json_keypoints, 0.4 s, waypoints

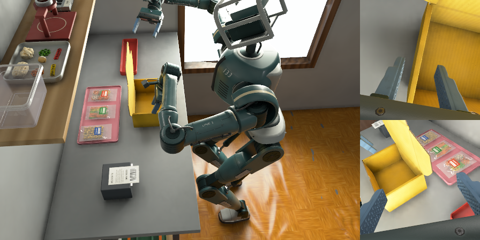R 448 -367 253, 38 80 -46, 91 -42 1, 97. L 414 18 127, 36 0 -93, 0 -100 0, 42. Base. Camera 373 991 1117, -5 -67 -74, -100 7 0
{"right": {"points": [402.4, -463.6, 307.9, 395.1, -342.4, 252.3, 501.0, -392.0, 253.5]}, "left": {"points": [370.4, 19.0, 238.4, 413.7, -12.8, 126.7, 414.0, 49.6, 126.5]}, "base": [0.0, 0.0, 0.000]}

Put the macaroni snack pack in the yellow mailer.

{"right": {"points": [402.2, -463.5, 306.5, 395.1, -342.4, 250.9, 500.5, -391.8, 251.8]}, "left": {"points": [377.7, 19.9, 189.7, 421.1, -11.8, 78.0, 421.4, 50.6, 77.8]}, "base": [-0.1, 0.0, 0.000]}
